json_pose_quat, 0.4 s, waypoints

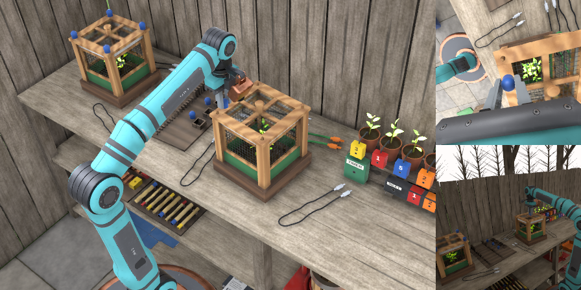R 509 -5 1181, 0 1 -100, 100 -8 0, 24. Base. Camera -481 -971 2298, 51 52 -69, 66 -75 -9
{"arm": {"position": [0.509, -0.005, 1.181], "rotation": [0.001, -0.733, -0.680, -0.004], "gripper": 0.024}, "base": [0.000, 0.000, 0.000]}

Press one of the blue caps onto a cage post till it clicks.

{"arm": {"position": [0.499, -0.125, 1.170], "rotation": [-0.002, -0.733, -0.680, 0.000], "gripper": 0.009}}
